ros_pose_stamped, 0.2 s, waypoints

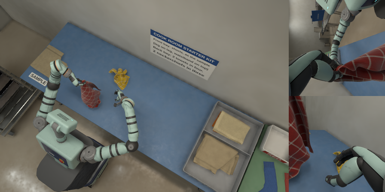R 594 -145 203, -24 51 -83, 84 54 10, 37, tips 13 15 104, 18 64 105, 3 64 105. L 522 30 412, 51 -35 -79, 57 82 0, 0, tips 11 -36 104, 18 -40 105, 3 -37 105. Base. Camera 261 -645 1707, 28 20 -94, 52 -86 -2
right_pose: {position: {x: 0.5945, y: -0.1450, z: 0.2031}, orientation: {x: -0.445, y: -0.846, z: -0.179, w: 0.234}}
right_gripper: {position: 0.0366}
right_thumb: {thumb_x: 0.0128, thumb_y: 0.0151, thumb_z: 0.1041}
right_index: {index_x: 0.0177, index_y: 0.0642, index_z: 0.1049}
right_middle: {middle_x: 0.0034, middle_y: 0.0644, middle_z: 0.1049}
left_pose: {position: {x: 0.5217, y: 0.0303, z: 0.4122}, orientation: {x: 0.282, y: 0.902, z: -0.098, w: 0.311}}
left_gripper: {position: 0.0000}
left_thumb: {thumb_x: 0.0113, thumb_y: -0.0363, thumb_z: 0.1040}
left_index: {index_x: 0.0185, index_y: -0.0398, index_z: 0.1048}
left_middle: {middle_x: 0.0033, middle_y: -0.0371, middle_z: 0.1047}
base: {forward: 0.0000, left: 0.0000, turn_left: 0.000}

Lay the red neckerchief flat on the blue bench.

right_pose: {position: {x: 0.5952, y: -0.1282, z: 0.1973}, orientation: {x: -0.472, y: -0.813, z: -0.213, w: 0.266}}
right_gripper: {position: 0.0365}
right_thumb: {thumb_x: 0.0130, thumb_y: 0.0148, thumb_z: 0.1041}
right_index: {index_x: 0.0177, index_y: 0.0644, index_z: 0.1049}
right_middle: {middle_x: 0.0034, middle_y: 0.0636, middle_z: 0.1050}
left_pose: {position: {x: 0.5217, y: 0.0304, z: 0.4121}, orientation: {x: 0.282, y: 0.902, z: -0.098, w: 0.311}}
left_thumb: {thumb_x: 0.0174, thumb_y: -0.0694, thumb_z: 0.0831}
left_index: {index_x: 0.0136, index_y: -0.0163, index_z: 0.0899}
left_middle: {middle_x: 0.0045, middle_y: -0.0264, middle_z: 0.0984}
base: {forward: 0.0000, left: 0.0001, turn_left: 0.000}
